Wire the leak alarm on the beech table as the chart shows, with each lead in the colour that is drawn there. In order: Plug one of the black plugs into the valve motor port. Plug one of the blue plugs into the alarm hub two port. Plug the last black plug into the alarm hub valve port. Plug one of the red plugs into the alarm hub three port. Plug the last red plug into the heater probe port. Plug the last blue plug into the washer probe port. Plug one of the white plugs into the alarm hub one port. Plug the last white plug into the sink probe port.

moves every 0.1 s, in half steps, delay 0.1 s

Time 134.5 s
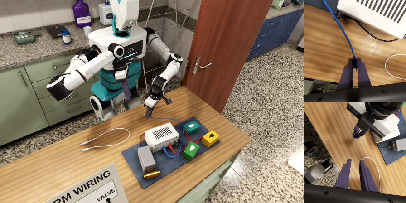C543 R477683450523596486498486401023e408641413 L506715446485599507449499414011e543659512

R523504492499500497500 L591418481469472485500
R546508484498502495500 L597418479469470485500e549468544
R573512477498502492500 L604426479472466489500e543476543
R593516470497502489500 L611434478473466491500
R604518467496504486500 L618448479476464493500
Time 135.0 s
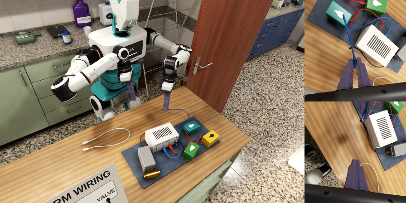C543 R484684448525596485497486401000e413642412 L529694441501598478471479407011e557650524

R609518465496504486500 L622464480480462495500
R613518463498502487500 L624482481482462499500
R613518463498502487500 L624500483485464503500
R613518463498504487500 L623518482485464506500
R612518465498504487500 L620532483484466507500
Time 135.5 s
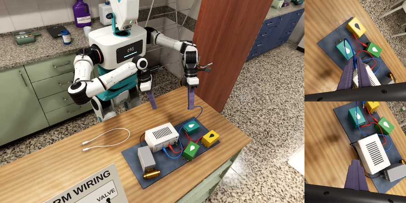C543 R516689438535592482492484402000e430647413 L565684436515591461506460408011e564648532

R612516465498504487500 L613544484482468508500
R610518464498504487500 L606552484479470509500
R613518463497502485500 L599560483478474510500
R613516463495502484500 L595566483477476512500
R613516463495504481500 L587570485478478510500
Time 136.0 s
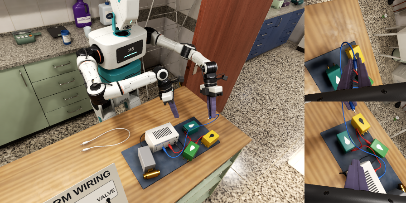C543 R547694428543588480487484402000e447650419 L596696432519585452535448422011e566655535

R615514464494504478500 L574570487481482510500
R613514463492502477500 L544560491487488506500
R613514463493502475500 L519546495494494503500
R605516465493502475500 L505526496
R590520471492502477500
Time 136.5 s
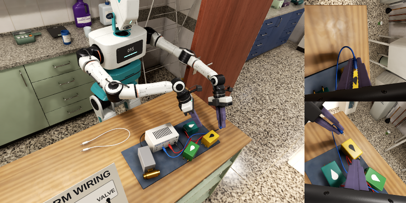C543 R578699418557578475481483403000e464655430 L612712429520579443550441436011e564664534

R559526481494502483500
R531528490
R512518495498500495500
hold
hold
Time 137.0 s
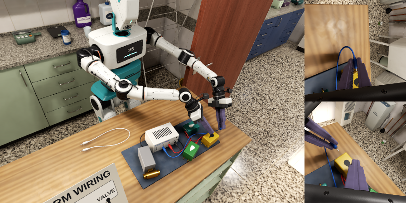C543 R592706414565570472478481404000e472660438 L612713429520579443550441436011e563664534

R498518499 L497520501
R498536499 L497538501500498500500
R498538499 L496546500
R500530500 L495538497
R499526502502500501500 L491526495
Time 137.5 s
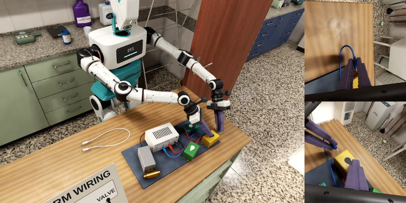C543 R591711414566570472478481404000e472662438 L611720429520579443551442437011e563667534

R498526503502500504500 L491514492
R497532505503500506500 L494506494
R496540507 L499504497
R496542507503502506500
hold
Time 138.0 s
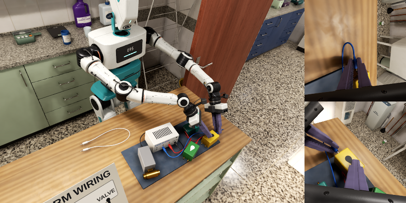C543 R591713414566570472478482404000e472664439 L609723428521579443550441437011e562669533

hold
hold
hold
L505504498
L506506497
hold
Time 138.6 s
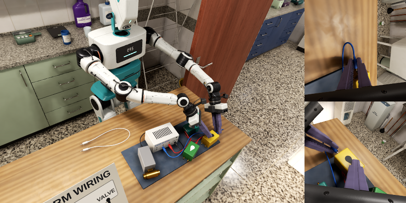C543 R591713414566569471477482404000e472664439 L610723428521579443551441437011e562669533

L505506496
hold
hold
L502504497500500500500
hold
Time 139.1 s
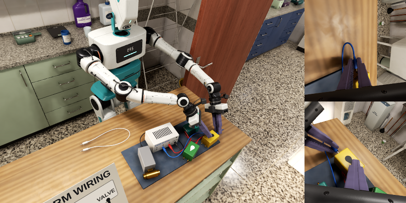C543 R591713414566569471477482404000e472664439 L610723428521579443550441437011e561669533

L499506497
L497506494
L494504490
L493502489499502502500
L491502488
